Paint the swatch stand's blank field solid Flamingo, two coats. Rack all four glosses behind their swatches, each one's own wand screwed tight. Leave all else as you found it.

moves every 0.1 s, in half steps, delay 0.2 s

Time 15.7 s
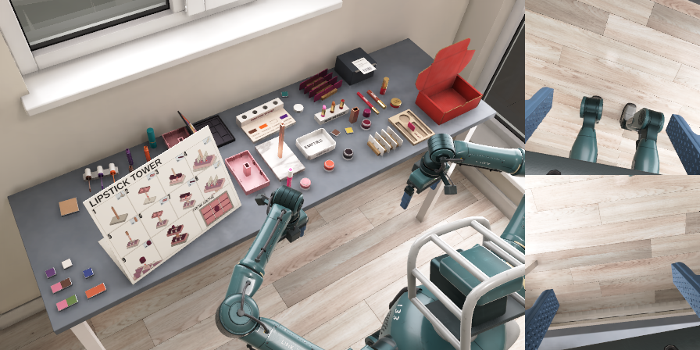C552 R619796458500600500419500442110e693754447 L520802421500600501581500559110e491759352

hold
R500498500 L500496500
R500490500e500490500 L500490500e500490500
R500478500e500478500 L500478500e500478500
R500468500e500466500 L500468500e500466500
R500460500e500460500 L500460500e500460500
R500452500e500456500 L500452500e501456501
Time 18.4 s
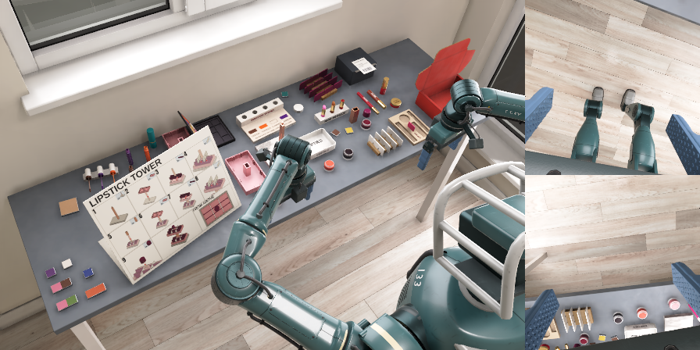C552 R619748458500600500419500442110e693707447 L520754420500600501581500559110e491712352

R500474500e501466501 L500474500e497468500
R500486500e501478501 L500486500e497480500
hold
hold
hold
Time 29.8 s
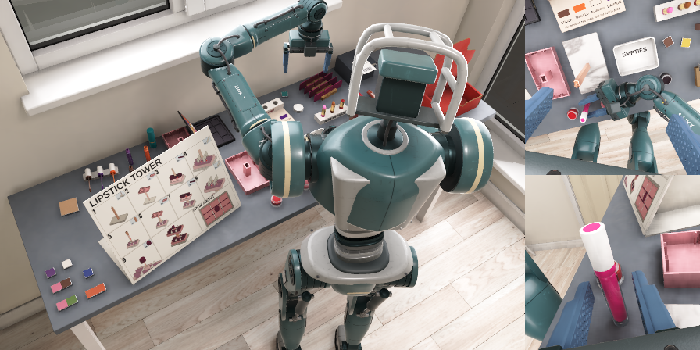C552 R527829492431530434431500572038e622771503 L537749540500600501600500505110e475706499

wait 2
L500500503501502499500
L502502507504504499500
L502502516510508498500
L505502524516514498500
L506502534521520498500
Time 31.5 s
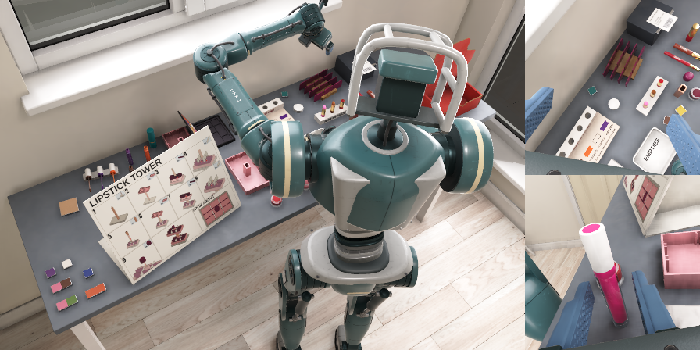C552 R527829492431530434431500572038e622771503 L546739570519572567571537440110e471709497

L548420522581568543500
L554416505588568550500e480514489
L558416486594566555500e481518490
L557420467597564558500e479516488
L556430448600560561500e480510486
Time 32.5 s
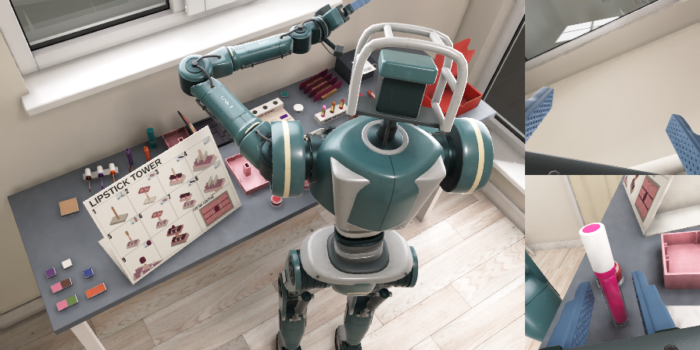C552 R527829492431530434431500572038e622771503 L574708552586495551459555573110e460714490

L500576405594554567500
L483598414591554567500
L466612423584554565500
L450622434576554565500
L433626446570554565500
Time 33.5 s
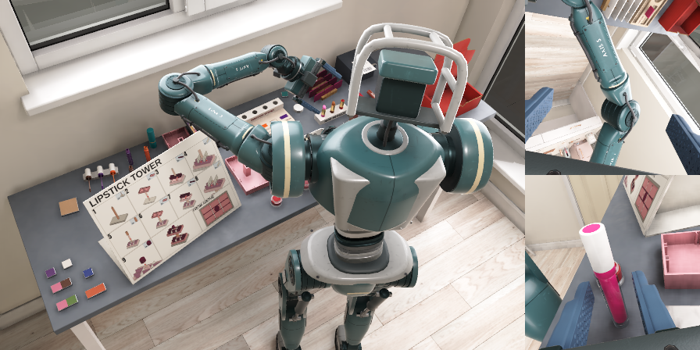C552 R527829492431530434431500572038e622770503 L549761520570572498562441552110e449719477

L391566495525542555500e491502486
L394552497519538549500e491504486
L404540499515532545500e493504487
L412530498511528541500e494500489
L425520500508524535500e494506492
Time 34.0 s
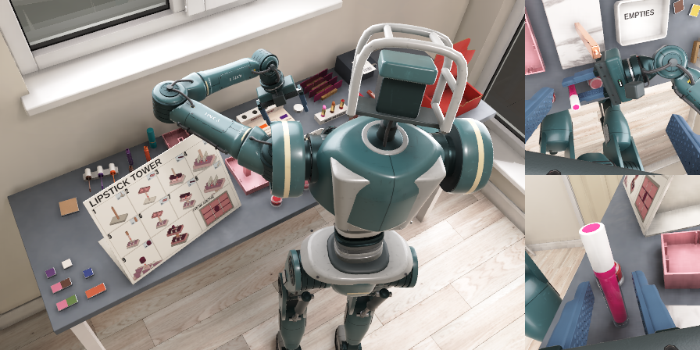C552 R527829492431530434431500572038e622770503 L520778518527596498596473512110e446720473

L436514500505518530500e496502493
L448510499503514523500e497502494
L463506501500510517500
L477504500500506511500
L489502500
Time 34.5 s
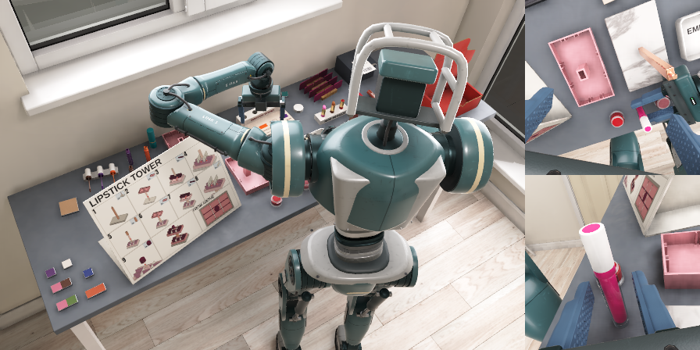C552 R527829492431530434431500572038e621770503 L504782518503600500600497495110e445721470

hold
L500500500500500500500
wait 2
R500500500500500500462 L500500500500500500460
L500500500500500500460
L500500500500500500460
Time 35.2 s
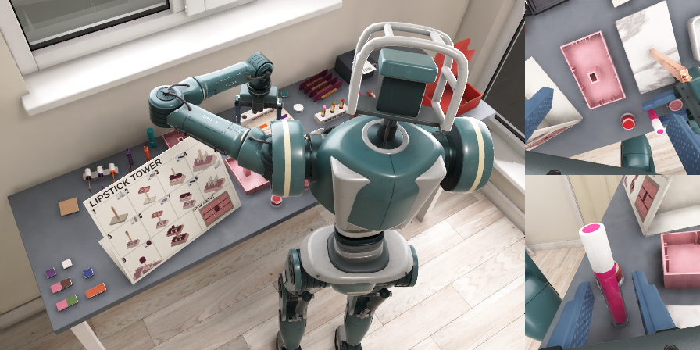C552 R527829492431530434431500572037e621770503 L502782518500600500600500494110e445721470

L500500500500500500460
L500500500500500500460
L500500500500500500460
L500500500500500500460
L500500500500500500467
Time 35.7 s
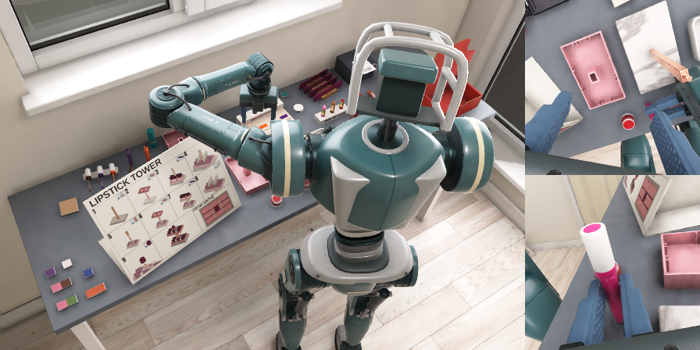C552 R527829492431530434431500572016e621770503 L502782518500600500600500494068e445721470

hold
hold
hold
hold
R500490500 L507500507500502500500
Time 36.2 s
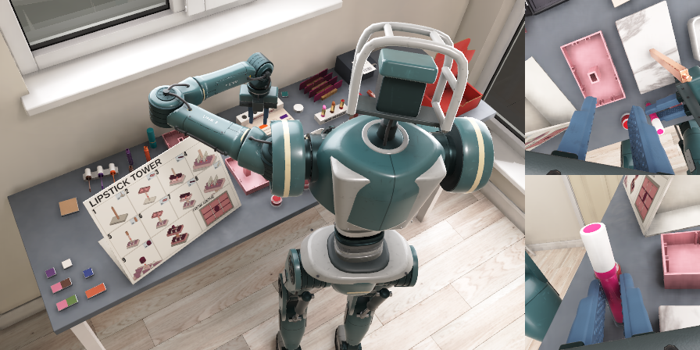C552 R527829492431530434431500572016e621770503 L502782518500600500600500494030e445721470

R500474500 L519502515500508500500
R506462517497508503500 L533504529500516500500
R512454542493518507500 L547506543500522500500
R521454573489532511500 L562508560500528500500
R524458599489542511500 L575512570500536500500
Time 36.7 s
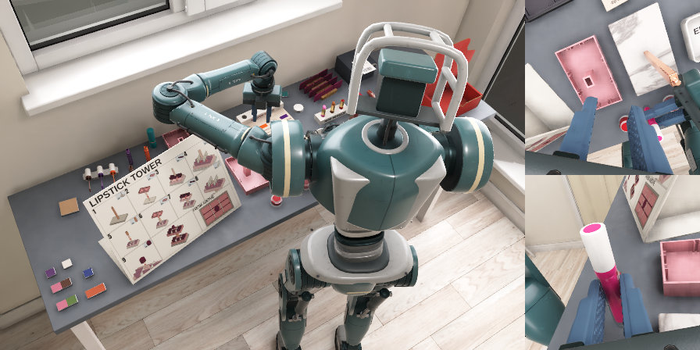C552 R527823494428528436434500575016e627767505 L507783523500600500599500486030e450720479

R524466613489546509500 L580512575501538499500
R522472618492548503500e542494499 L580512575501538499500e582500571
R519476624494548497500 L576510574501536499500
R516478624500546492500 L567508565503532500500
R512478614503542489500 L554508550501526499500
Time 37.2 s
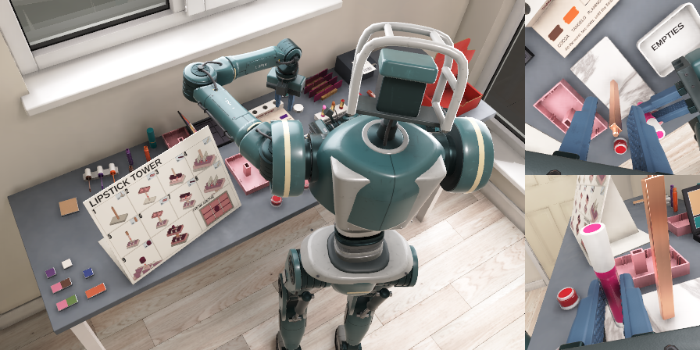C552 R533814522407519468468504595016e640766505 L527786542500600499589500454030e470721499

R509480600507536487500 L537506536500520500500
R505482581507530490500 L522504521500512500500
R504486559507522493500 L510500510
R502492535506512494500
R500496514
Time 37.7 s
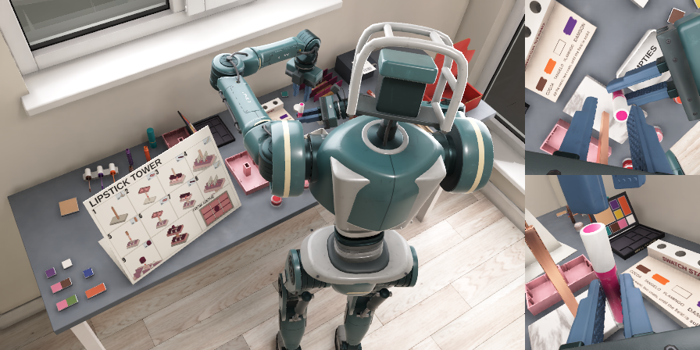C552 R536808549404528501501502600016e643761507 L539788552500600499579499438030e481723505

R500500503500502500500 L497500500
hold
hold
L499510501501500501500
L499520504
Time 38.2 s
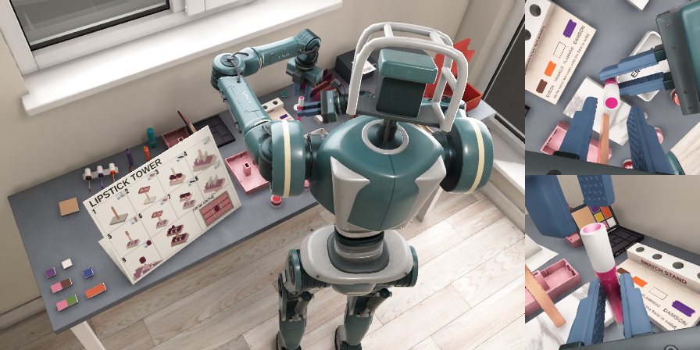C552 R536808552405529505505500600016e643760507 L538787552500600500579500439030e481723505

L500528503
L500532500501500499500
L500528500
L500522500
hold
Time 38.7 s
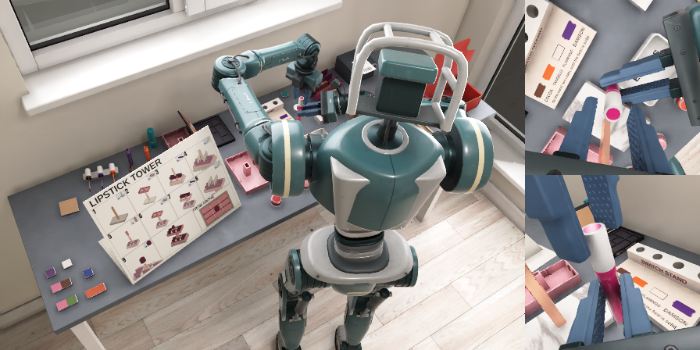C552 R536808552405529505505500600016e643760507 L538794553500600501579500439030e481726505

hold
hold
L500500500500500500470
hold
hold
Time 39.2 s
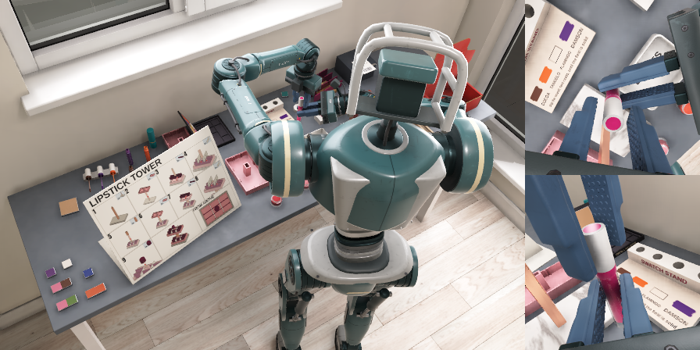C552 R536808552405529505505500600016e643760507 L538796553500600501579500439023e481727505

hold
hold
hold
L500500500500492500500
L500500500500456500500
L500500500500418500500
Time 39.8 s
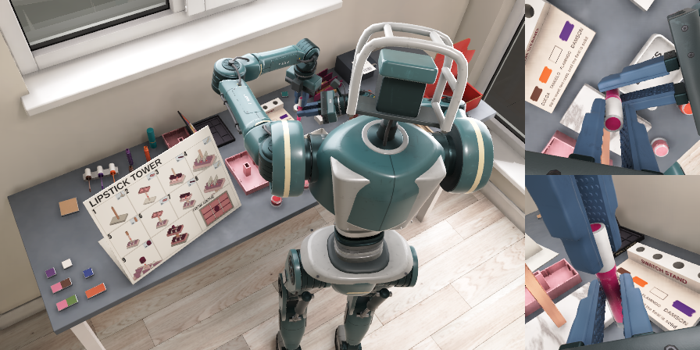C552 R536808552405529505505500600016e643760508 L538796553500600501579500439015e481727505

L499500501500398500500
L499500501500394500500e501494501
L499500501500396500500
L499500501501396501500
L497500500500394503500
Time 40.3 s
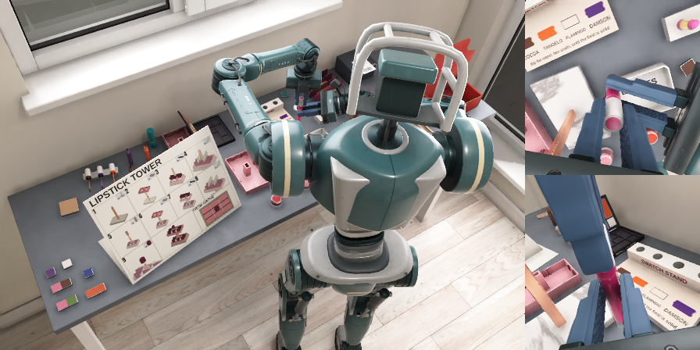C552 R536808552405530505505500600016e642760508 L538796553500600501599500513015e481726505

L497500500500394500500
L497500500500394500500
L497500500499394501500
Re504502499 L497500500499394501500e503492500
L497500500501394501500
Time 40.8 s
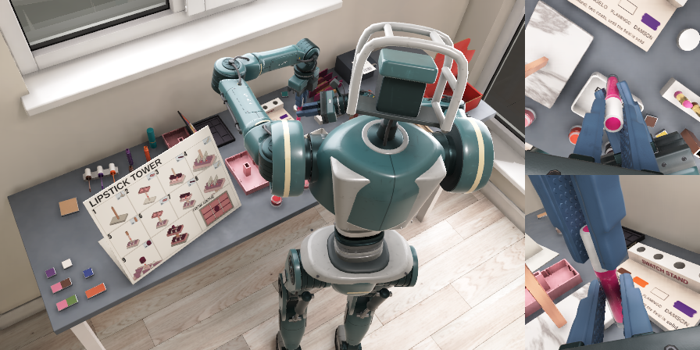C552 R535808552405530504505500600016e642760508 L539795553500600501546499589015e481727505

L497500500501394501500
L497500500499394501500
L499500499499394501500
L499500499500396500500
L499500499500396500500
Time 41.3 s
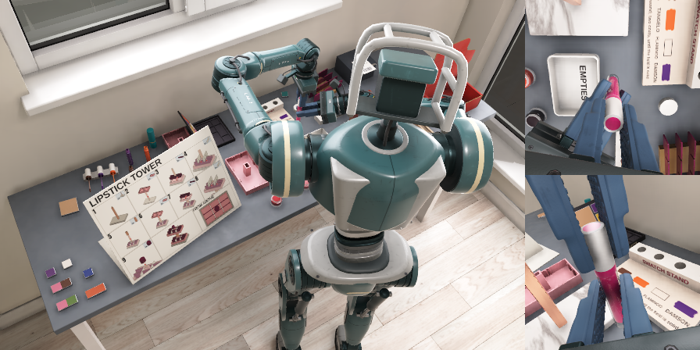C552 R535808552405530504504500600016e642760508 L539795553500600501443499582015e482725505

L499500499499396501500
L499500499499396501500e504490501
L499500499500394500500
L500500497500394500500
L500500497500394500500
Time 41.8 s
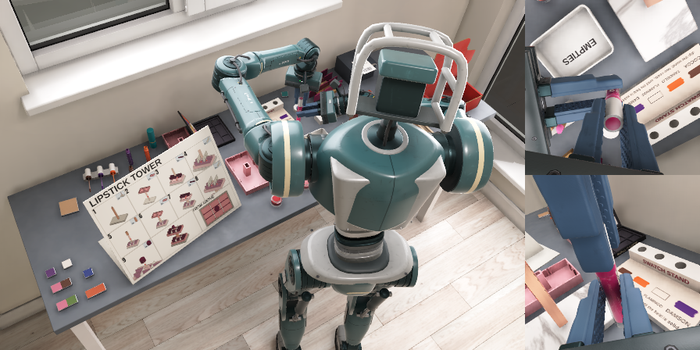C552 R536808552405529504504500600016e643760508 L538795553500600501400500510015e482724505

L500500497500396500500
L501500499499394499500
L501500499499396499500
L501500499500396500500
L501500499500396500500e504488501
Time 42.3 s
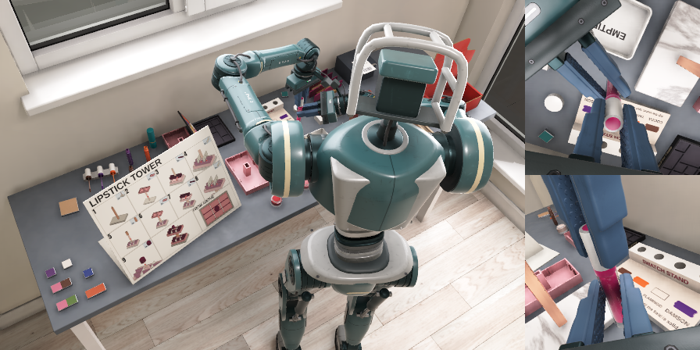C552 R536808552405530504504500600016e643760508 L538795553500600501444501417015e482724505

L501500499500394500500
L501500499500396500500
L499500499499402499500
L499500499499438499500
hold
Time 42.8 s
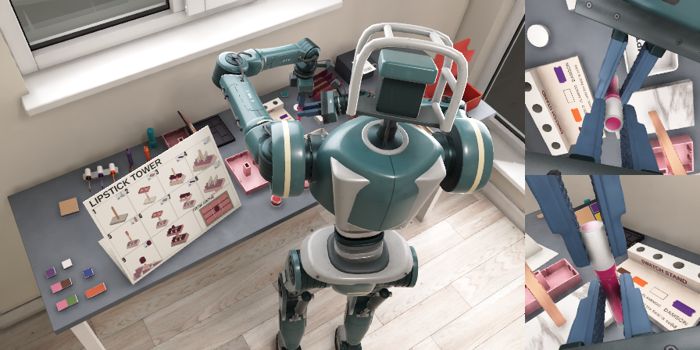C552 R536808552404529505505500600016e643761507 L538795553500600501527501404015e482722506

L500500500500496500500
hold
hold
L500500500500500500510
hold
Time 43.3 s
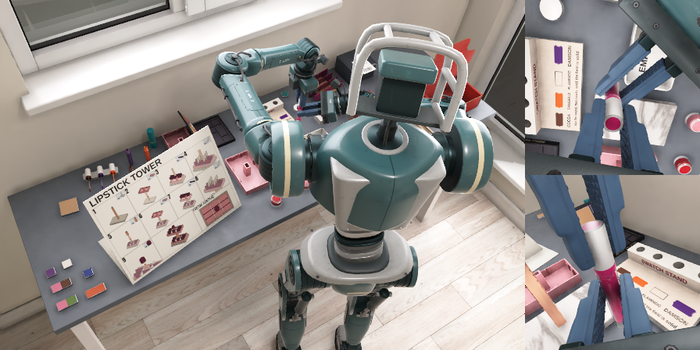C552 R536808552405529505505500600016e643760508 L538795553500600501545501411015e482722505

hold
hold
L500500500500508500500
L500500500500544500500
L500500500500582500500
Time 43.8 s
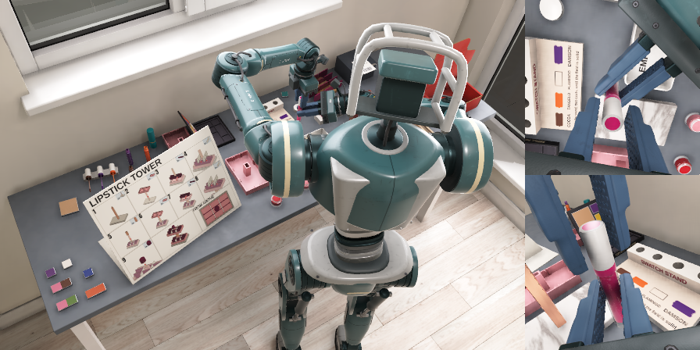C552 R536808552405529505505500600016e643760508 L538795553500600501543501410025e482722505

L500500500500600500500
L500500500499602501500
L500500500499604501500
L500500500499604499500
L500500500499604499500
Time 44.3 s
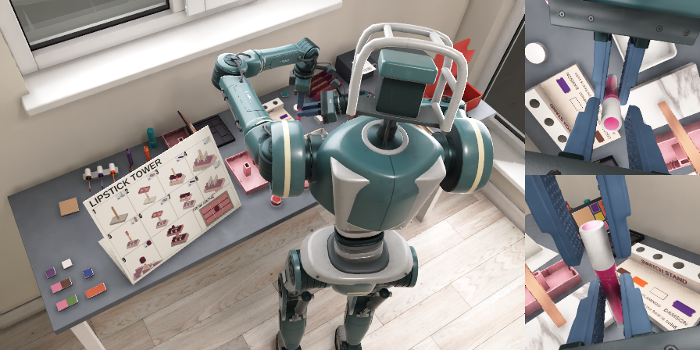C552 R536808552405529505505500600016e643760508 L538795553499600500459500409025e482724506

L500500500500604500500
L500500500500606500500e499498499
L500500500500604500500
L500500500500602500500
L500502500499604499500
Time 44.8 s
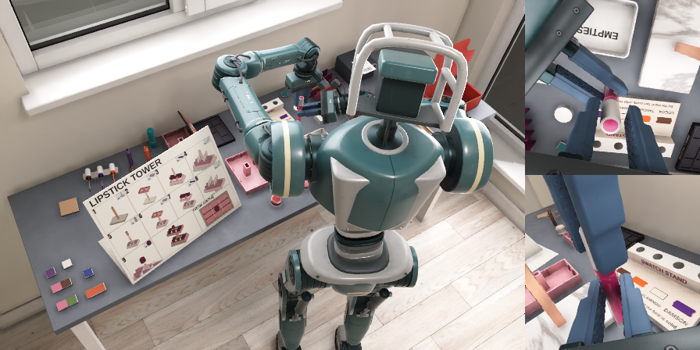C552 R536808552405529505505500600016e643760508 L538795553500600501402500481025e482724505

L500500500499606499500
L500500500500598500500
L500500500500562500500
L500500500500524500500
hold
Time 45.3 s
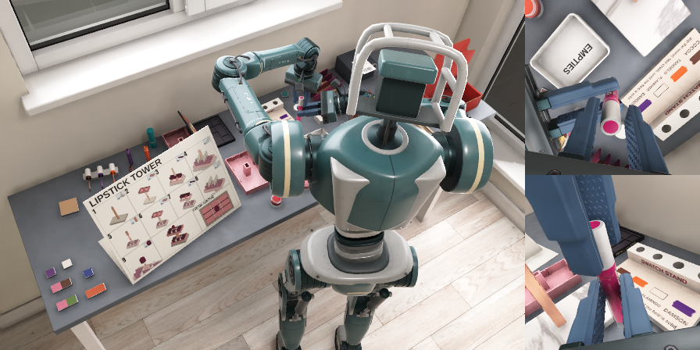C552 R536808552405529505505500600016e643760508 L538795553499600500419499558025e482726505

hold
L503500503500500500474
L504502504
hold
hold
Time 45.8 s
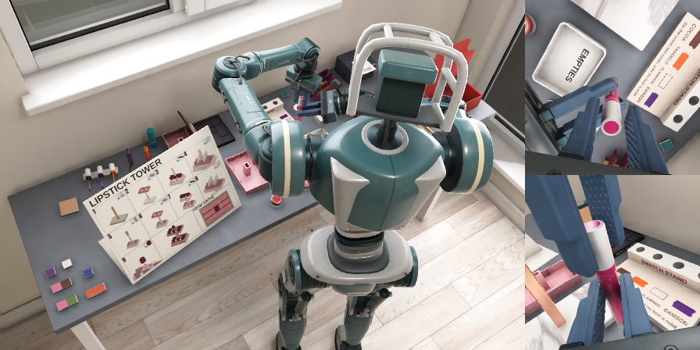C552 R536808552405529505505500600016e643760508 L539795553500600500422499562019e482726506

hold
L500500500501492499500
L501500501501458499500e499492499
L501500501500422500500
L501500501500404500500
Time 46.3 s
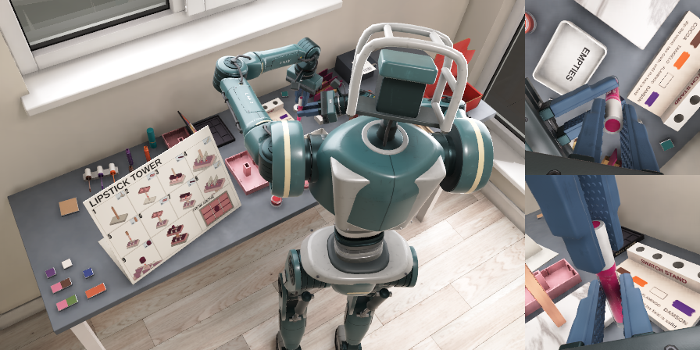C552 R536808552405530505505500600016e643760508 L539795553500600501418500557016e482725506

L500500500500400500500
L500498500501398501500
L500498500501398501500
L500498500500400500500
L500500500500398500500
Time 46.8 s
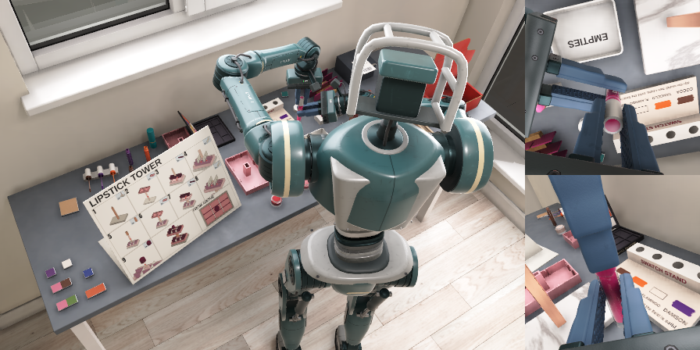C552 R536807552404529505505500600016e643761507 L539795553499600500407500464016e483724506

L501498501501398501500e504492501
L501498501501398501500
L503498500500400500500
L500498500500398500500
L501496501500398500500
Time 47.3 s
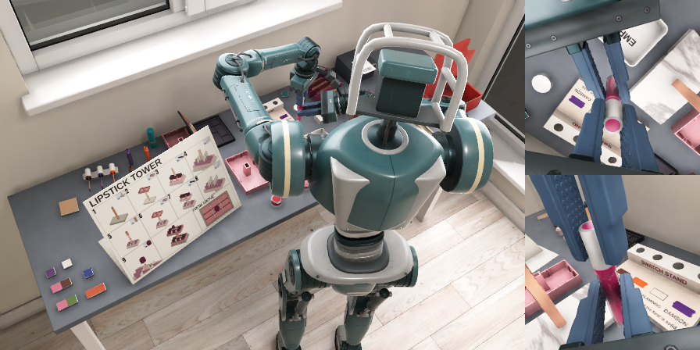C552 R536807552404529505505500600016e643761507 L539795553500600500465500406016e483723506

L501498501500406500500
L501498501503440500500
hold
L500500500500496500500
hold
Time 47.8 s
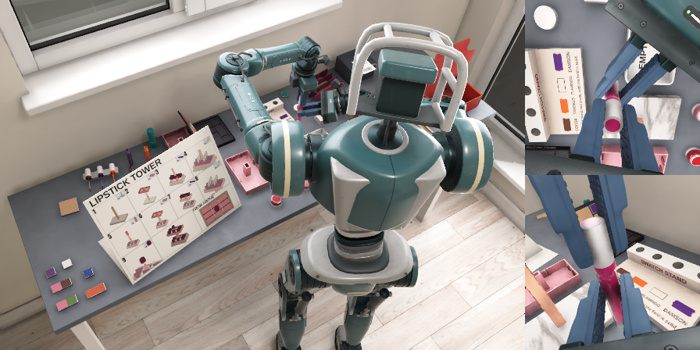C552 R536808553404529505505500600016e643760507 L539794553499600501537501407016e483723506

hold
L500488500
L501480501e497484497
L499482504e503484500
Re500492506 L499490507
